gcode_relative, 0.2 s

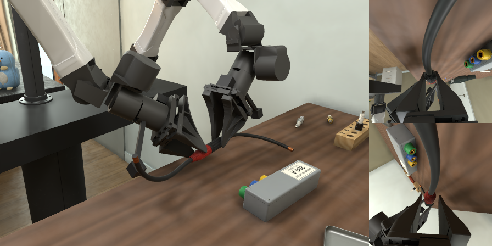R 481 60 60, 54 71 -46, -68 5 -73, 34. L 489 134 61, 1 -71 -70, 100 -3 5, 21. Camera 802 -402 360, -56 73 -39, 78 62 4

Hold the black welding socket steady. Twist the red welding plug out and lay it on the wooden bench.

T1 G91 G1 X-1.6 Y-2.2 Z0.4 A-0.1 B7.3 C-0.6 S33.7
T2 G91 G1 X0.0 Y0.0 Z0.0 A0.0 B0.0 C0.0 S10.7
